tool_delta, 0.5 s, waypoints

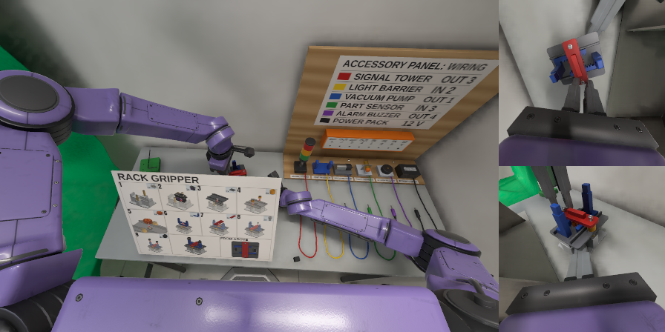R -5 667 336, -76 42 49, 54 0 84, 0. L -86 612 362, 0 100 0, -26 0 -96, 13. Base. Head 1 58. Camera 1538, 0 84 54, 100 0 0

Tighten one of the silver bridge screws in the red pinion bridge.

R496500501500499500501 L506508500500500354500
